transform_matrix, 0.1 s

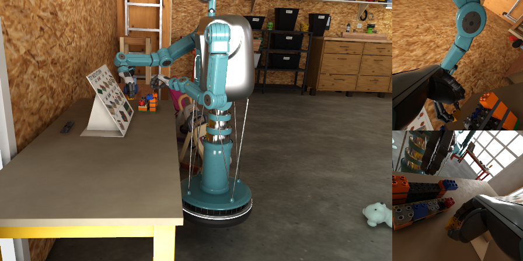R 509 -130 798, -3 0 -100, -42 91 1, 26, tips 15 27 124, 21 68 125, 5 68 125. L 372 -157 846, 62 -45 -64, -52 38 -77, 0, tips 14 -43 124, 22 -52 126, 4 -52 124. Base. Camera 334 1809 1223, -11 -95 -31, -99 10 5
right matrix: -0.908 -0.419 -0.026 0.509 -0.419 0.908 0.000 -0.130 0.024 0.010 -1.000 0.798; gripper: 0.026; thumb: 0.015 0.027 0.124; index: 0.021 0.068 0.125; middle: 0.005 0.068 0.125
left matrix: -0.587 -0.521 0.620 0.372 -0.809 0.376 -0.452 -0.157 0.003 -0.767 -0.642 0.846; gripper: 0.000; thumb: 0.014 -0.043 0.124; index: 0.022 -0.052 0.126; middle: 0.004 -0.052 0.124
base: 0.000 0.000 0.000

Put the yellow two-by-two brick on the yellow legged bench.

right matrix: -0.868 -0.496 -0.026 0.507 -0.496 0.868 -0.003 -0.129 0.024 0.010 -1.000 0.765; gripper: 0.011; thumb: 0.017 0.048 0.118; index: 0.020 0.054 0.121; middle: 0.005 0.062 0.123
left thumb: 0.014 -0.046 0.123; index: 0.021 -0.049 0.125
